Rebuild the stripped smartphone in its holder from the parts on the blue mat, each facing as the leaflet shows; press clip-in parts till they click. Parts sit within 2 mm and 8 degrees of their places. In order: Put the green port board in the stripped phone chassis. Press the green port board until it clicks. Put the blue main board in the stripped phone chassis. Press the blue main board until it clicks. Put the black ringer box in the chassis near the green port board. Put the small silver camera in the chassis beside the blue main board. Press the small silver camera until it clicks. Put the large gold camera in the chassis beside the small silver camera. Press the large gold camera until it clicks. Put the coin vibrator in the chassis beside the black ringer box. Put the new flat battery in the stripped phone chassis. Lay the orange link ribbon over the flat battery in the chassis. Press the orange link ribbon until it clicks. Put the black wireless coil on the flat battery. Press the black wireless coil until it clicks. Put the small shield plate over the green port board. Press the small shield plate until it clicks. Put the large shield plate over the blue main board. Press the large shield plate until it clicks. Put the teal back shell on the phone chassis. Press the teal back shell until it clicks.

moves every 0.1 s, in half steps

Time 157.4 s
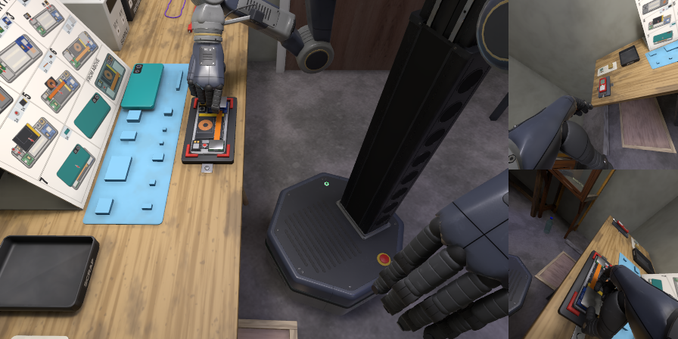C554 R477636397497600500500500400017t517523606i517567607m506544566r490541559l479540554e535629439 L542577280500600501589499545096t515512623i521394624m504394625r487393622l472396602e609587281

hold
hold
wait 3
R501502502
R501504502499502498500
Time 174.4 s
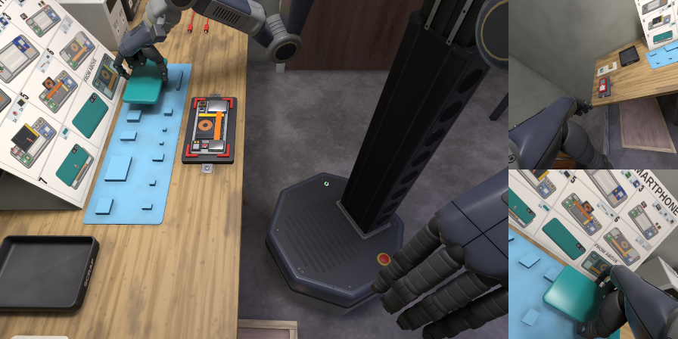C554 R435630413499600500400499501050t515501624i515588619m506544564r490541557l478541552e516626445 L541576280500600501589499545096t515512623i521394624m504394625r487393622l472396602e609587281

R594480430
R603492422
R604502420r500502499
R599512424
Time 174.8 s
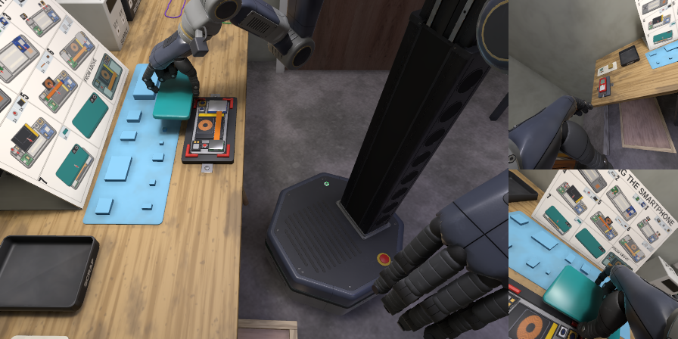C554 R457628396499600500400499502050t515501624i515588619m506545562r490542557l478542551e523628441 L542577280500600501589499545096t515512623i521394624m504394625r487393622l472396602e609587281

R590518432501500497500e515502494
R573520446e508502498
R547522466e513502499
R527518482e513502499
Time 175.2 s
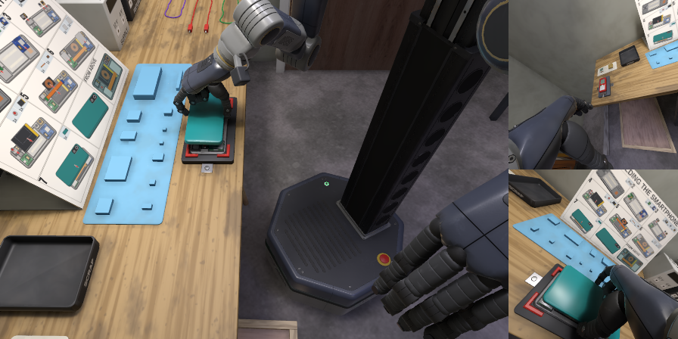C554 R473632384499600500400499502050t515501624i515588619m506545562r490543556l478542551e527628440 L542577280500600501589499545096t515512623i521394624m504394625r487393622l472396602e609587281

R510510494
hold
hold
hold
hold
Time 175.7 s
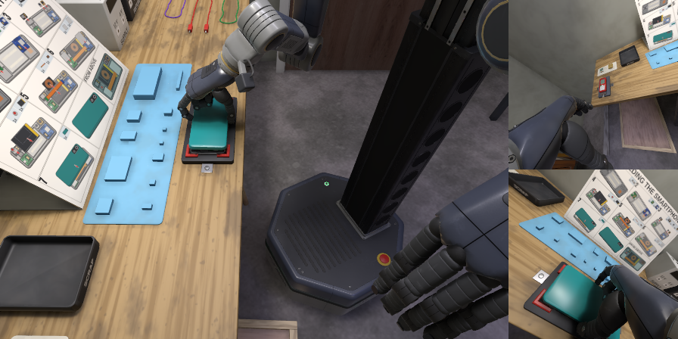C554 R474633383500600500400500502050t515501624i515588619m506545562r490543556l478542551e528628440 L542577280500600501589500545096t515512623i521394624m504394625r487393622l472396602e609587281

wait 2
R499502503
R499506503
R500512504
R500514504
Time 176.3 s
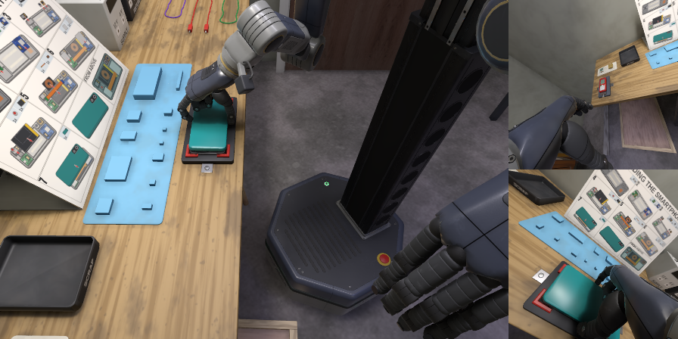C554 R474635383500600500400500501050t515501624i515588619m506545562r490543556l478542551e530629440 L542577280500600501589499545096t515512623i521394624m504394625r487393622l472396602e609587281

R502512503
R501508502498500501500
hold
hold
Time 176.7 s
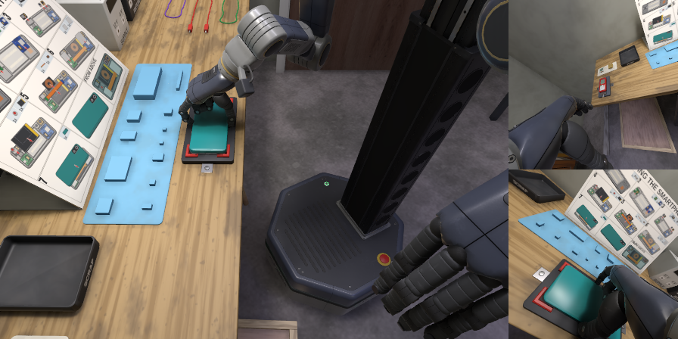C554 R474637383500600500400500502050t514501624i515588619m506545562r490543556l478542551e533629440 L542577280500600501589500545096t515512623i521394624m504394625r487393622l472396602e609587281

hold
Rt501509500i501492500
Rt500501500i500500501
Rt501499501i500502503
Rt502498501i500503505
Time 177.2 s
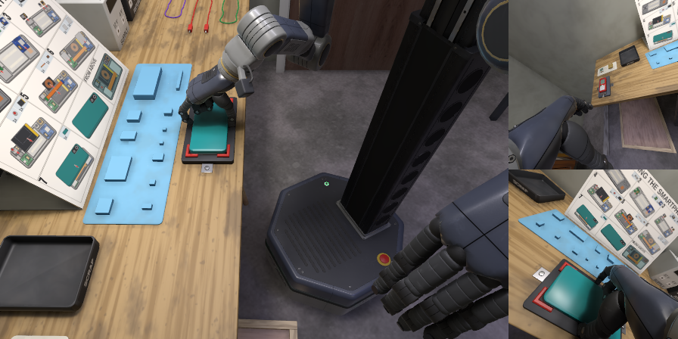C554 R474637383500600500400500502053t515500624i515591620m506545562r490543556l478542551e533629440 L542577280500600501589499545096t515512623i521394624m504394625r487393622l472396602e609588281

Rt501497500i500503505
Rt499494499i500507503m500499503r500499502l500499501
Rt499494499i500505501m500499507r500500504l500498504
Rt499497500i500502501m500499509r500499504l500499503
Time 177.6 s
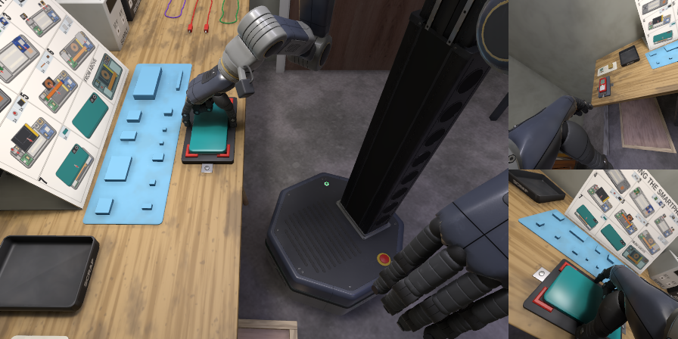C554 R474637383500600500400500502062t515494624i515598625m506544566r490542558l478540553e534629440 L542577280500600501589500545096t515512623i521394624m504394625r487393622l472396602e609587281

Rt500502501r500497504l501499505
Rm500500505r500498504l501499504
Ri501498501r500499505l501499504
R502494503t501508501i501492501m500500501r500500503
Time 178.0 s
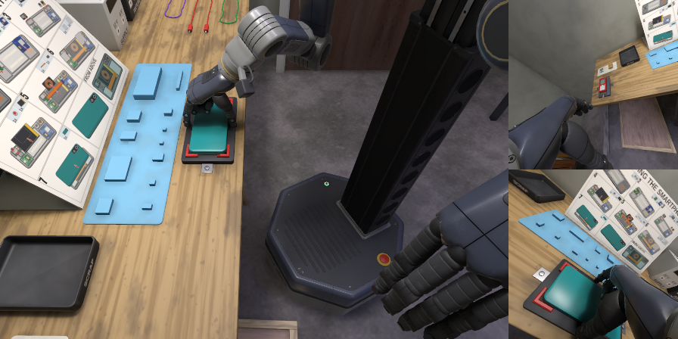C554 R474637383500600500400500502060t514496625i514598626m506543573r490540563l479539558e534629440 L542577280500600501589500545096t515512623i521394624m504394625r487393622l472396602e609587281

R501484502t501514502i501486502m500500497r500501498l500501498
R501476502t501516501i501485501r500500497l501500497
R502472503t500509500i500492500m500500497r500500497l501501497
R502472503t500507500m500500497r500500497l501501498
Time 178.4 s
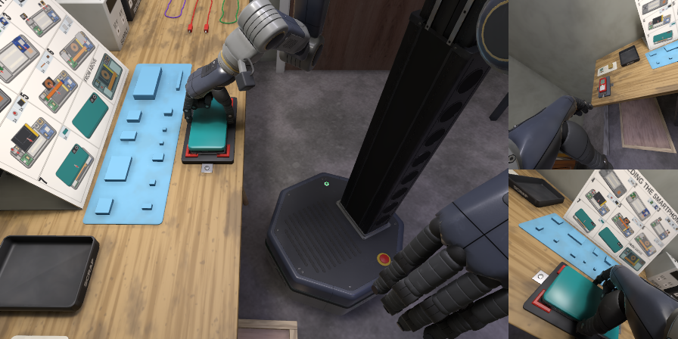C554 R474633383500600500400500501050t515502626i516590627m506543571r490540562l479539556e528628439 L542577280500600501589500545096t515512623i521394624m504394625r487393622l472396602e609587281

R514480504501500497500t500506500i500494500m500500497l500500498
R534490503500500496500t500503500i500497500m500500497r500501497l500500498
R549498504500500493500t500501500i500499500m500500497l500500498
R556504505499500491500t500499500i500501500m500501498l500501499
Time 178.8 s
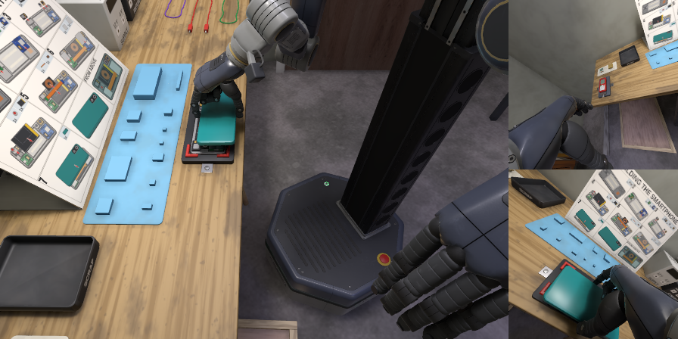C554 R481630383503600500400503502051t515501625i515591626m506544567r490541559l479540554e526628439 L542577280500600501589499545096t515512623i521394624m504394625r487393622l472396602e609587281

R546508504500500493500t500499500i500502500m500501500r500501500
R527510503t500501500i500499500m500500502r500500502l500500501
R511508503501500497500t500499500i500502500m500499503r500500503l500499502
Rt500496499i500504499m500499508r500498504l501498504
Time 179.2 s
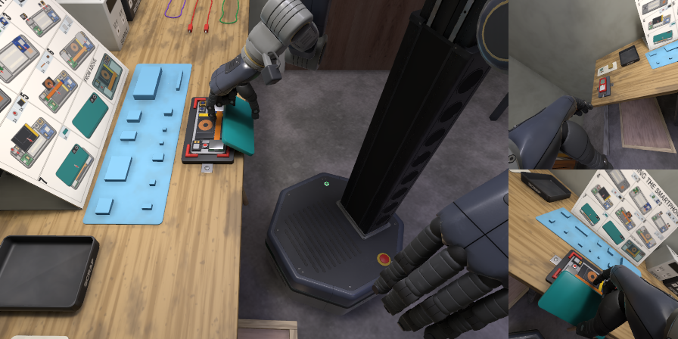C554 R488631384506600500400506502052t515501625i515592626m506544568r490541560l478540554e531629440 L542577280500600501589500545096t515512623i521394624m504394625r487393622l472396602e609587281

R502500503m500500506r500498504l501498503
Rr500498503l501499503
Rt500499500i500501500m500500501r500500502l500500502
R501500502m500500501
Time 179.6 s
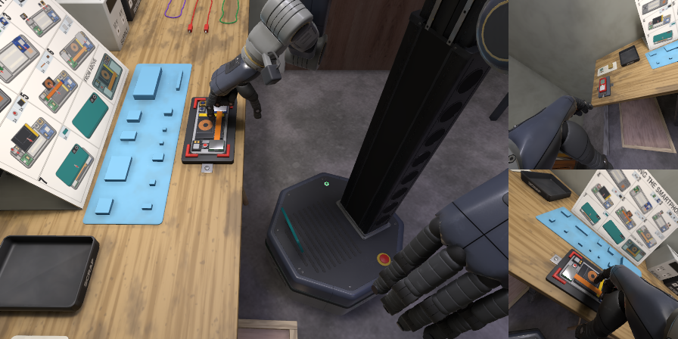C554 R488631384507600500400507502059t515497624i515596625m506544574r490539564l479538558e531629440 L542577280500600501589499545096t515512623i521394624m504394625r487393622l472396602e609587281

Rr500501501
Rr500501501l500501501
hold
R507498500499496503500
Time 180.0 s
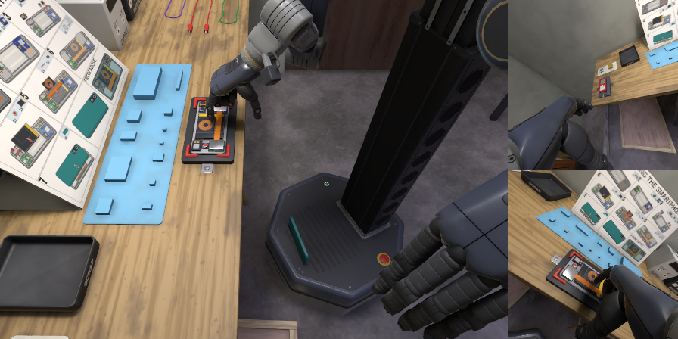C554 R488632384507600500400507502059t515496624i515597625m506543574r490540565l479539559e531629440 L542577280500600501589500545096t515512623i521394624m504394625r487393622l472396602e609587281

R521496497500490507500
R545494490498482513500
R570492485496470521500
R586494481494462526500
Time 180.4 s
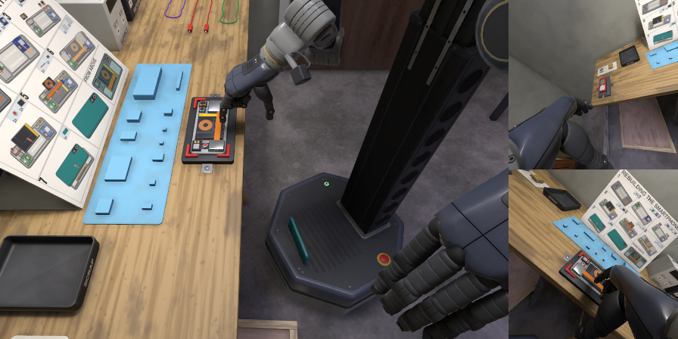C554 R494631382499600500400499491059t515497624i515597625m506543574r490540566l479539559e548627443 L541577280500600501589499545096t515512623i521394624m504394625r487393622l472396602e609587281

R594498478492456530500
R593510477489454534500
R586528473485452534500
R577548474485450527500
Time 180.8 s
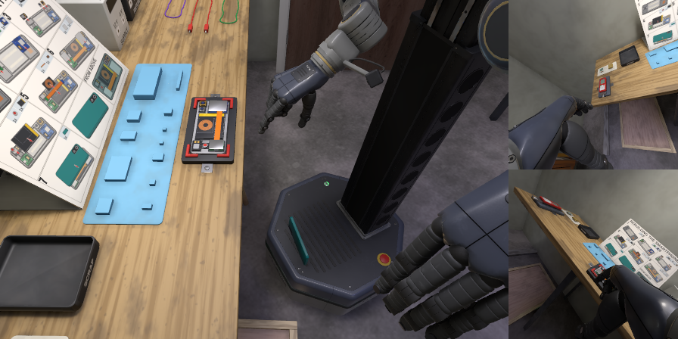C554 R516633375475596487415472456059t515497624i515597625m506543574r490540566l479539559e566614468 L542576280500600501589500545096t515512623i521394624m504394625r487393622l472396602e609587281

R565572481488452516500
R548592491494458506500
R528600500502466496500
R516604507508468491500
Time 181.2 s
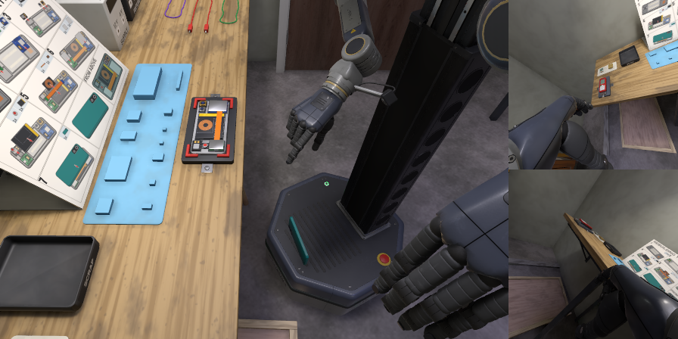C554 R527652372476594475435465432059t515497624i515597625m506543574r490540566l479539559e560607481 L542576280500600501589500545096t515512623i521394624m504394625r487393622l472396602e609587281

R514604513514464488500
R517600518516458488500
R522594522517450490500e415514512
R527588526518446492500e389516508
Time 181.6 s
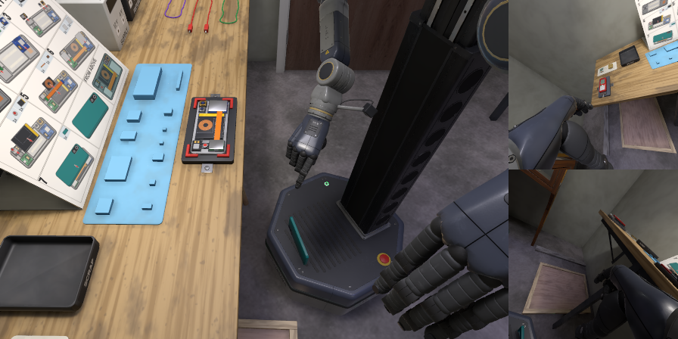C554 R531675376491598482459480411059t515497624i515597625m506543574r490540566l479539559e547609484 L542576280500600501589500545096t515512623i521394624m504394625r487393622l472396602e609587281

R530580524519446493500e380516495
R529572522519448496500e381514481
R528564521517452497500
R527554519515458498500
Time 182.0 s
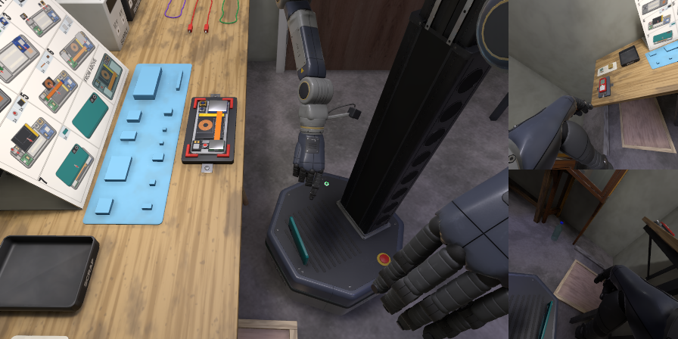C554 R538691381499600494497494400059t515497624i515597625m506543574r490540566l479539559e522612481 L542577280500600501589500545096t515512623i521394624m504394625r487393622l472396602e609587281

R521538513512470500500
R512522509507482500500
R506508506
hold
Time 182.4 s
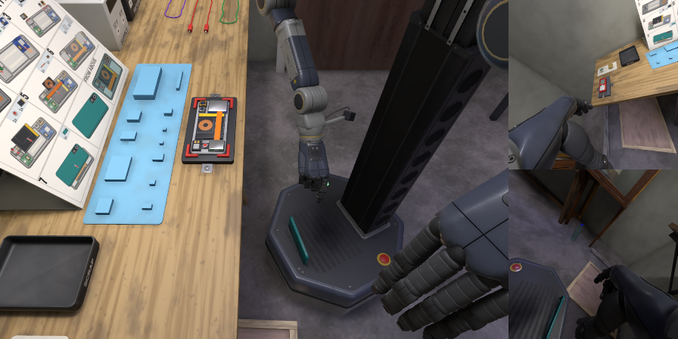C554 R540697383500600500512500401059t515497624i515597625m506543574r490540566l479539559e513613476 L542577280500600501589499545096t515512623i521394624m504394625r487393622l472396602e609587281

hold
hold
Rt500499500i502503500m500500507
Rt500496500i505505500m499510530
Rt500493499i506508499m499538546
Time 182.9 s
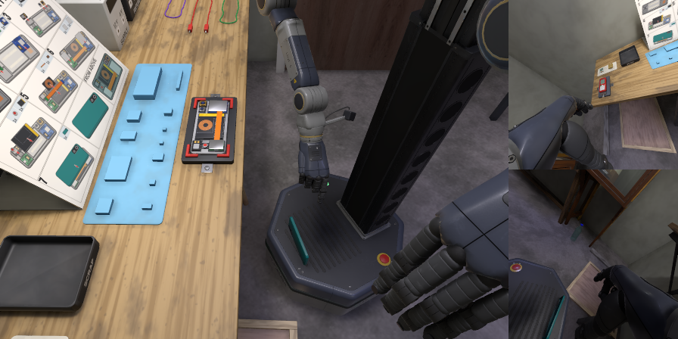C554 R540697383500600500512500401065t515494624i519601625m505547595r490540566l479539559e513613476 L542577280500600501589499545096t515512623i521394624m504394625r487393622l472396602e609587281

Rt500493499i506506499m500560540
Rm501552519
Rm501523503
R501500502i501500500m501509499
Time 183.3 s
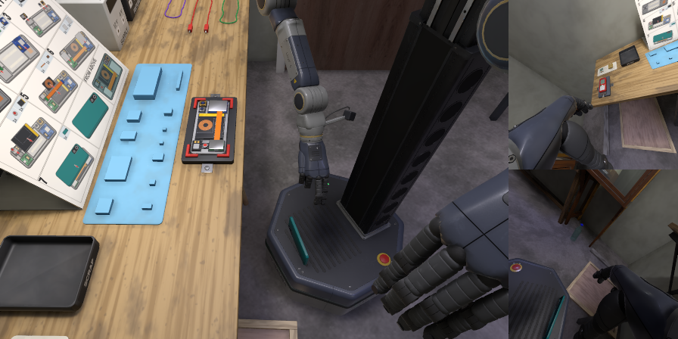C554 R540697383500600500512500401096t515488623i523606624m506602625r490540566l479539559e513613476 L542577280500600501589499545096t515512623i521394624m504394625r487393622l472396602e609587281

hold
R501502502500504500500t500506501i500494501m500493500
R501504497500512500500t500511501i500486501m500488500
R501508495500522500500t500514501i500486501m500488500
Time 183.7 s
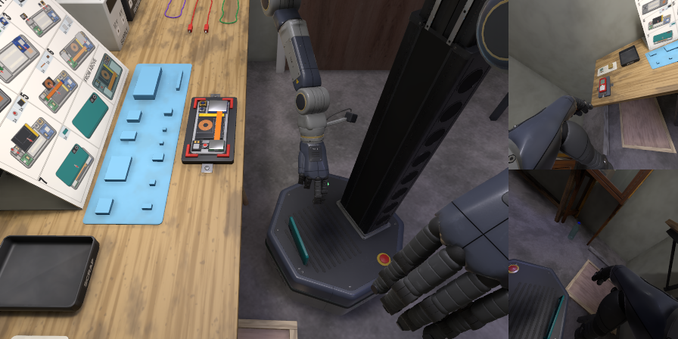C554 R541698382500600500506500400084t515496624i523595626m506595625r490540566l479539559e516614476 L542577280500600501589499545096t515512623i521394624m504394625r487393622l472396602e609587281

R501516490500538500500t500513500i500489500m500488500
R503522485500552500500t500512500i500489500m500488500e597520492
R502524480500562500500t500513500i500489500m500488500e588520477
R501526478500566500500t500502500i500494500m500498500e563522461
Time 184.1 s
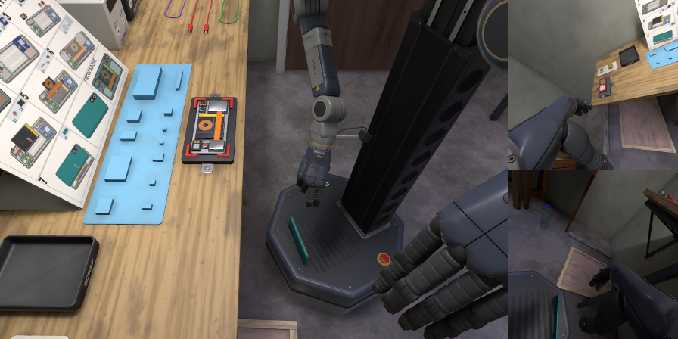C554 R541702379500600500471500404058t515510624i523583626m506583625r490540566l479539559e535618475 L542576280500600501589500545096t515512623i521394624m504394625r487393622l472396602e609587281

R499526478500568500500t500506500i500500499m500498500e537526449
R499526478498570501500t500499500i500499500m500498500e518528439
R500526477498570501500t500504500i500496500m500495500e499530427
R500526479500566500500t500501500i500499500m500499500
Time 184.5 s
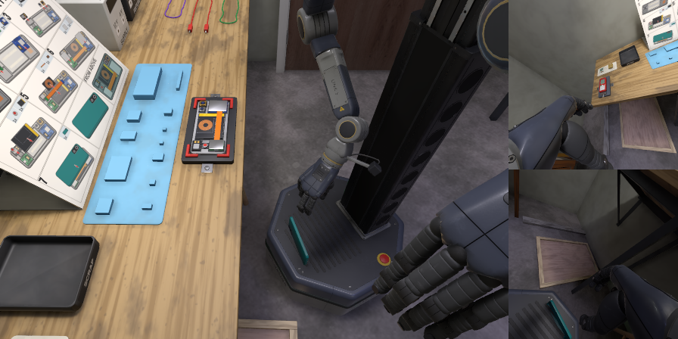C554 R541708374500600500427500432052t515513624i523580625m506579625r490540566l479539559e540624461 L542576280500600501589500545096t515512623i521394624m504394625r487393622l472396602e609587281

R499524482499560498500t500508499i500497499m500497499r500500499l500500499
R498520485500550500500t500500499i501500500m500499500r500500501l500499500
R499514491502536499500t500505500i500496500m500496500r500500499l500500499
R500506496502522499500t500499501i500499501m500499501r500500501l500500501
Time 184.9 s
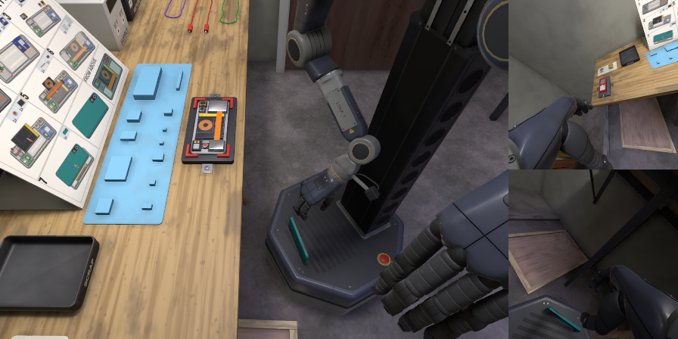C554 R540713370500600500406499466044t515518624i524576625m506576625r490540565l478539559e533628443 L542577280500600501589499545096t515512623i521394624m504394625r487393622l472396602e609587281

Rt500505500i500498500m500499500r499500500l501500500
R503500501t500499500i500501500m500501500r500500501
hold
hold
R501502502 L501500502
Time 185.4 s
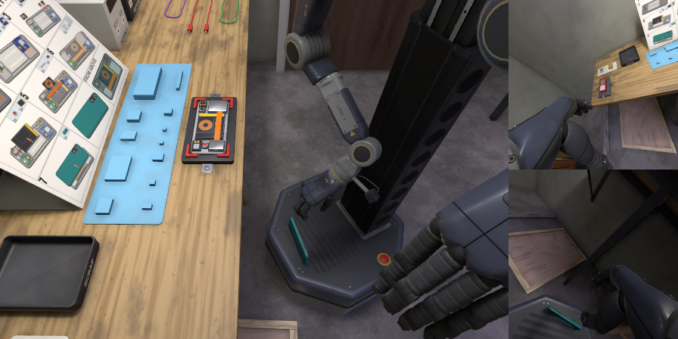C554 R541713370500600500405500468044t515518624i524577625m506577625r490540566l479539559e532628441 L542577280500600501589500545096t515512623i521394624m504394625r487393622l472396602e609587281

R501508502e500508500 L501506502e503506501
R501518502e501520502 L502518503e503518501
R501528502e501532502 L500528504e502528499
R501536502e500538500 L499536503e500538500
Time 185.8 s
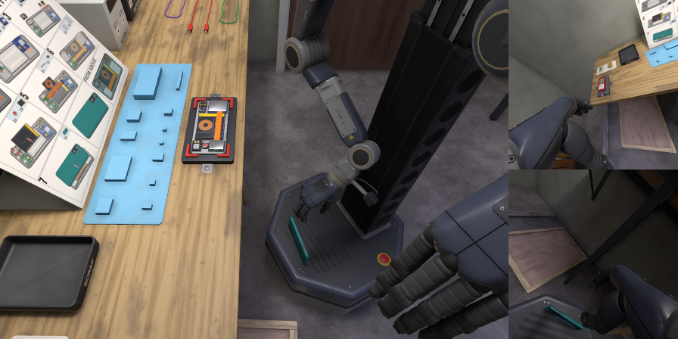C554 R541716370500600500405500468045t515517624i524577625m506577625r490540566l479539559e532632441 L542580280500600501589499545096t515512623i521394624m504394625r487393622l472396602e609591281

R500546500e497540495 L501544502e502546503
R500552500e495542491 L502550503e502552508
R501548502e497542495 L502548503e503548505
R501542502e500542500 L499542503e501542502
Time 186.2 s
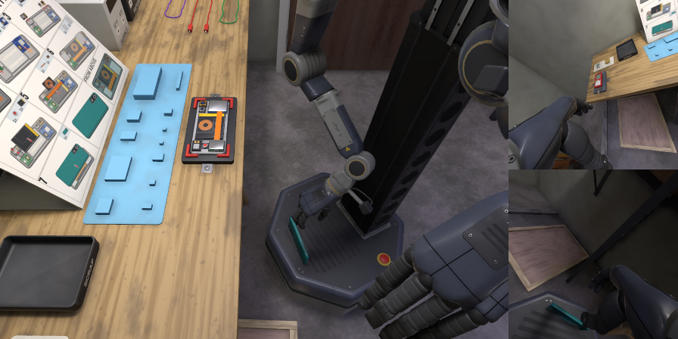C554 R541728370500600500405500468045t515517624i524577625m506577625r490540566l479539559e531642439 L542592280500600501589499545096t515512623i521394624m504394625r487393622l472396602e610602282

R501540502e501542502 L499538503e499540498
R501540502e501542502 L501538502e499540498
R501540502e501542502 L502540503e500542500
R501540502e500542500 L502540503e500542500
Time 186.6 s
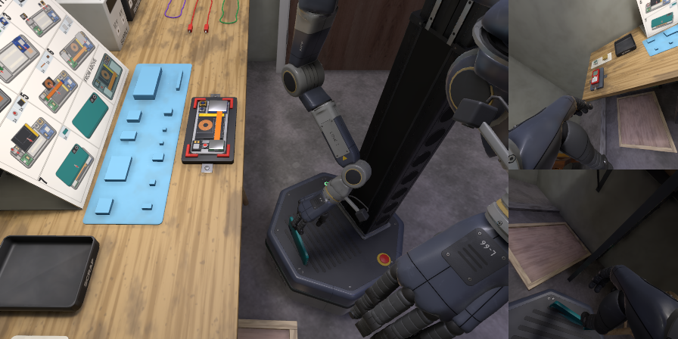C554 R541736370500600500405500468045t515517624i524577625m506577625r490540566l479539559e531651440 L542600280500600501589499545096t515512623i521394624m504394625r487393622l472396602e610611282

R499542503e500540500 L501540502e500542500
R499542503e500540500 L501540502e501542502
R500540500e500540500 L502540503e500540500
R500538500e500542500 L500538504e499540498
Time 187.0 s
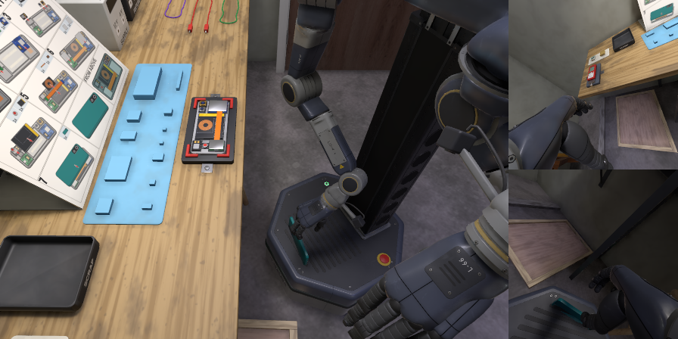C554 R541746370500600500405500468045t515517624i524577625m506577625r490540566l479539559e531660440 L542609280500600501589499545096t515512623i521394624m504394625r487393622l472396602e610621282

R501538502e500540500 L499538503e499540498
R501538502e501540502 L501536502e500538500
R501538502e500540500 L501536502e500538500
R501540502e500540500 L501538502e500540500
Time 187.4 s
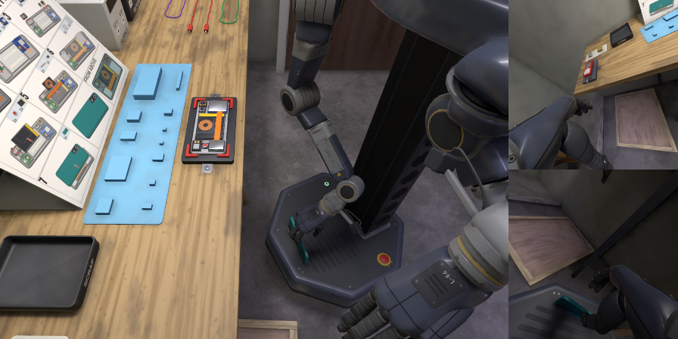C554 R541756370500600500405500468045t515517624i524577625m506577625r490540566l479539559e532670440 L542619280500600501589500545096t515512623i521394624m504394625r487393622l472396602e610630282

R501538502e501540502 L501538502e500540500
R500532500e503540505 L502532503e500534496
R500522500e503534510 L500520504e498522492
R500510500e503518505 L499508503e497512495
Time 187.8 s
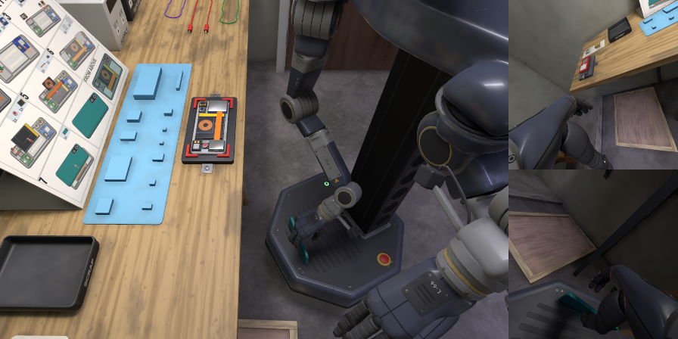C554 R541763370500600500405500468045t515517624i524577625m506577625r490540566l479539559e532678441 L542626280500600501589499545096t515512623i521394624m504394625r487393622l472396602e609637281

Re500504500
hold
hold
R500508500t500505500i500495500m500495500
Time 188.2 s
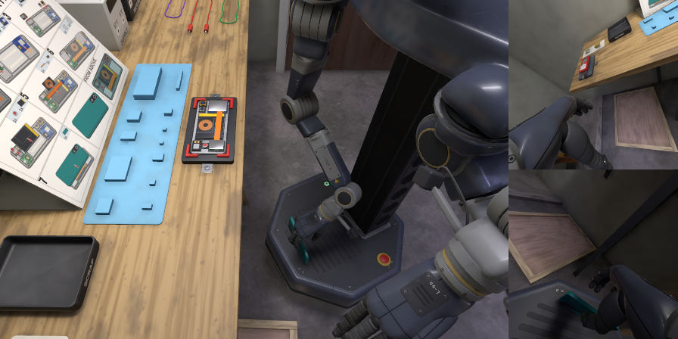C554 R541763370500600500405500468045t515517624i524577625m506577625r490540566l479539559e532679441 L542626280500600501589499545096t515512623i521394624m504394625r487393622l472396602e609637280

R500518500498502501500
R499532498i500495500m500495500
R499544498500502500500t500504500i500495500m500495500
R500548496
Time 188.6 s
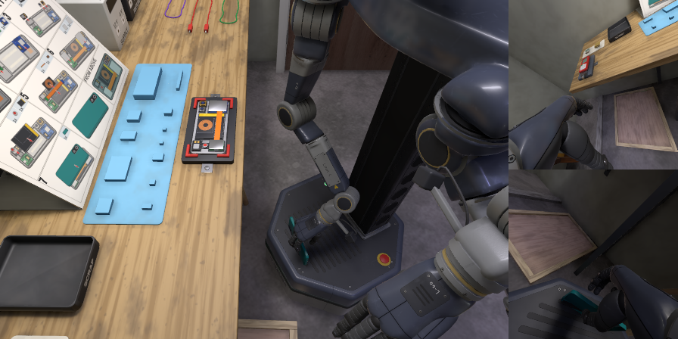C554 R540770369499600500405499469033t515522624i524571625m506571625r490540566l479539559e529679433 L542626280500600501589500545096t515512623i521394624m504394625r487393622l472396602e609637280

R498546497499502498500i500499500m500499500
R498534497t500508499i500496500m500496499r500500498l500500499
R499520498500502500500t500501500i500499500m500499500r499500500l499500500
R500508500t500507499i499495499m500496499r500500499l500500499
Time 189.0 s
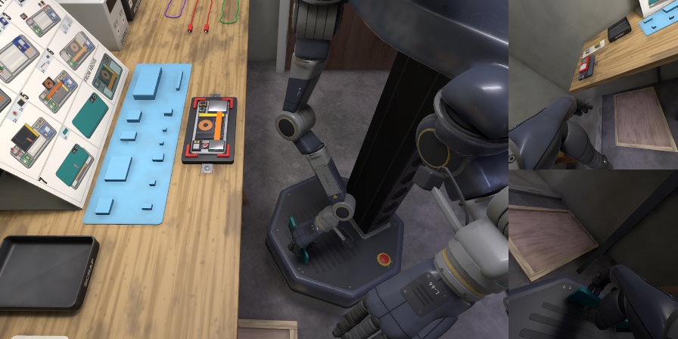C554 R540778368499600499404499470024t515528624i524567625m506567625r490540565l479539559e528678424 L542626280500600501589500545096t515512623i521394624m504394625r487393622l472396602e609637280

Rt500497501i500501500m500502501r500500501l500500501
hold
hold
Rt500504500i500496500m500495500
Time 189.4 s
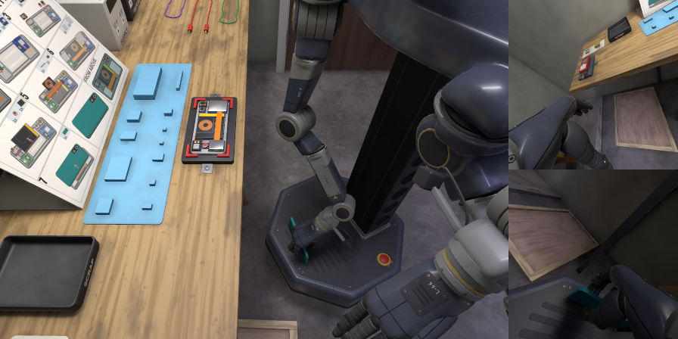C554 R540778369500600499404499471027t515526625i524568625m506568626r490540566l479539560e528678423 L542626280500600501589500545096t515512623i521394624m504394625r487393622l472396602e609637280

Rt500506500
Rt500506500i500495500m500494500
Rt500505500i500495500m500494500
Rt500505500i500495500m500494500
